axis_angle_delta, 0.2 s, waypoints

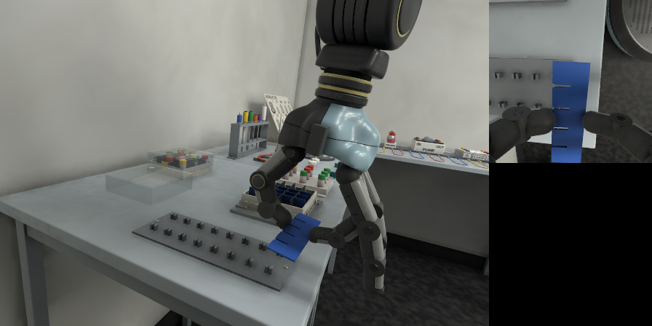R 419 267 66, 13 -1 -99, -99 4 -13, 27, tips 0 -27 158, 30 100 173, 0 23 160, -30 100 174. Camera 352 608 235, 41 -88 -23, -89 -44 9

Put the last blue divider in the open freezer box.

position: 0.2 -0.8 0.9; rotation: -0.02 0.00 -1.00 1.0; gripper: 1.2; thumb: 0.0 0.3 -0.1; index: 0.0 0.0 0.0; middle: 0.0 -0.5 -0.2; ring: 0.0 0.0 0.0
